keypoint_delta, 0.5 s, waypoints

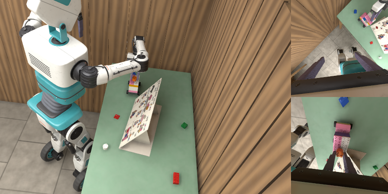R 66 1294 1356, -3 91 -41, 100 0 -8, 30. L -335 987 1410, 0 100 0, 78 0 -62, 128. Base. Camera 2182, 8 74 67, 99 -11 0

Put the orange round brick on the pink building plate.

R500508500530499497470499502 L500500500 B500500500
